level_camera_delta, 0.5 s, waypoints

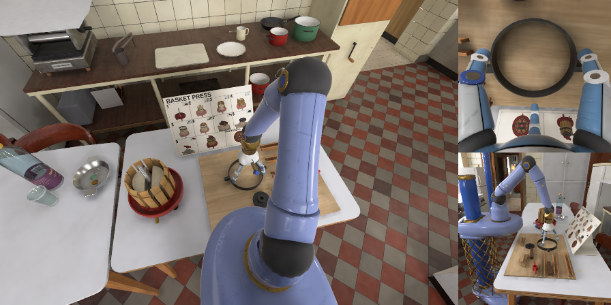R 77 771 461, -1 100 0, -98 -2 21, 142, tips 0 -82 147, 71 41 147, -71 41 147. Base. Head -13 54. Camera 833, 0 81 58, 100 0 0

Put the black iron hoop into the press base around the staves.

R499506500500500500500t500499500i500500500m500500500 B500500500
